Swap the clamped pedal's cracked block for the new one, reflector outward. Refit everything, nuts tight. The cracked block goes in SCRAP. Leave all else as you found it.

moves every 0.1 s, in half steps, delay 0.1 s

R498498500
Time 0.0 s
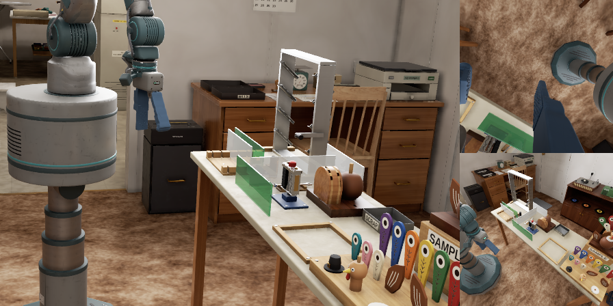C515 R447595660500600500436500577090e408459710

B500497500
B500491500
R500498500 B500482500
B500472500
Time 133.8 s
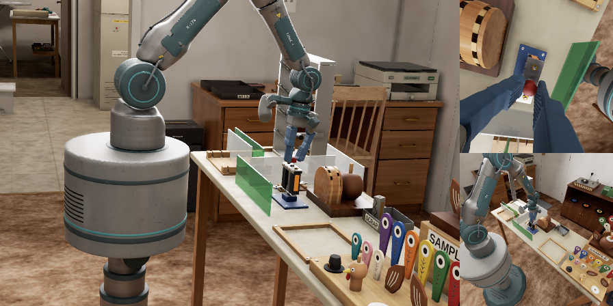C515 R552626714490599497406490468020e502488696

R498514500
R498514500
R498514500
R498520500
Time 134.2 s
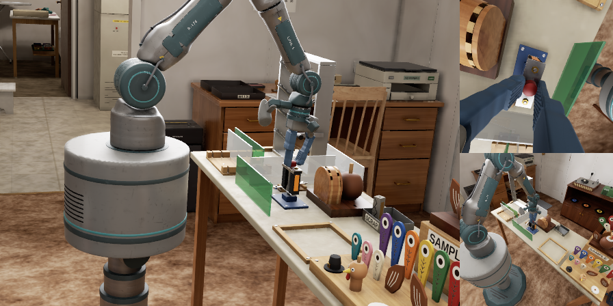C515 R552629714490599497406490468020e503490697

R498524500
hold
hold
R498516500
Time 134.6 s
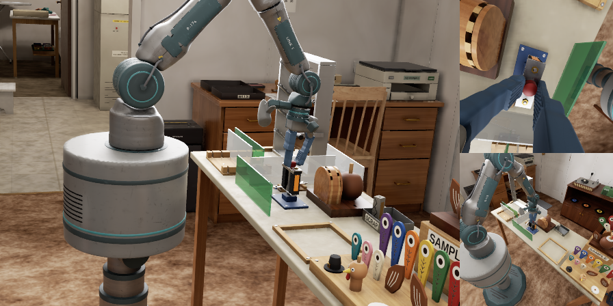C515 R552629714491600497406490468020e504490697

R498508500
R498500500
R498494500
R498492500
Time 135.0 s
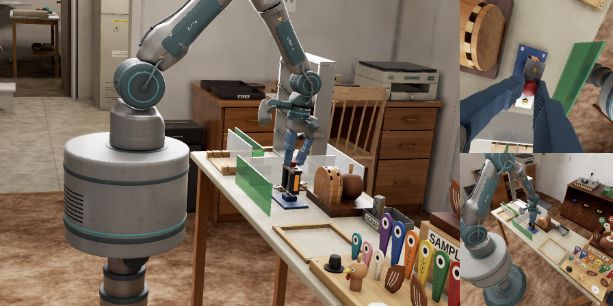C515 R552629714490599497406489468020e504490697

hold
hold
R498492500500500498540
hold
hold
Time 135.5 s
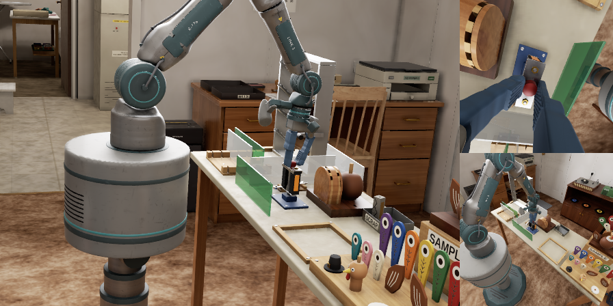C515 R552629714490599496406489467020e503490697

hold
hold
hold
R498494500
R496486499
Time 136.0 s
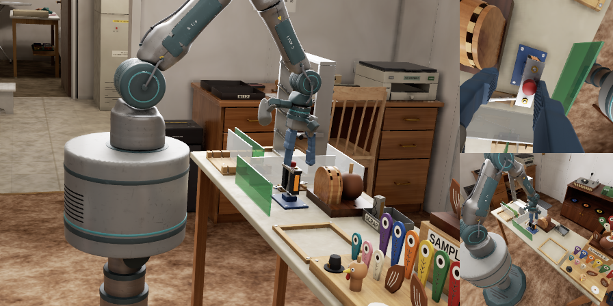C515 R552628714490599496406489468060e503489697

R494468499
R491446498
R483430495
R472420491
